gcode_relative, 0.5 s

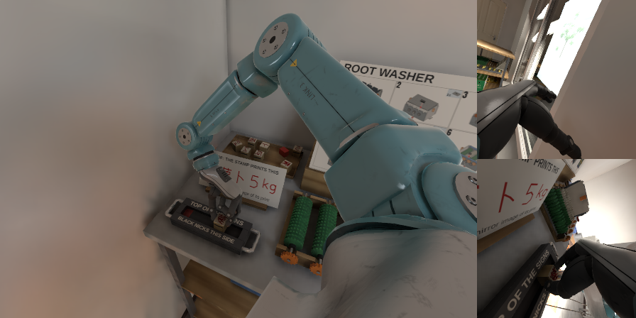R 360 -300 57, -11 44 -89, -97 -24 0, 13, tips 15 28 124, 15 67 125, 7 45 63. L 345 297 83, 92 16 -35, 12 -98 -16, 96, tips 15 12 123, 21 -106 124, 4 -106 125. Base. Head -50 41. Camera 110 -65 548, 48 -59 -65, -77 -64 0

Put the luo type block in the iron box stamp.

T1 G91 G1 X-3.1 Y-0.2 Z-6.6 A0.0 B0.0 C0.0 S0.0
